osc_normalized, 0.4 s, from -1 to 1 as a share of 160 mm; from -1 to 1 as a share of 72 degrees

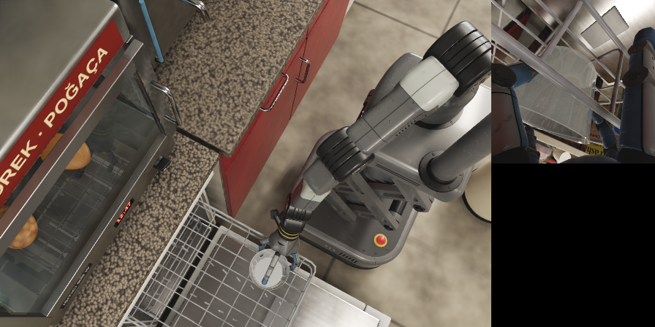R 153 420 566, -6 53 -84, -100 -1 6, 71, tips 0 -47 123, 81 0 120, 0 38 123, -85 0 118. Camera 151 589 1862, 16 -28 -95, -87 -49 0

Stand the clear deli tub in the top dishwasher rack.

[-0.003, -0.002, -0.057, 0.000, 0.000, 0.000, 0.12, 0.000, 0.000, 0.000, 0.000, 0.000, 0.000, 0.000, 0.000, 0.000, 0.000, 0.000, 0.000]
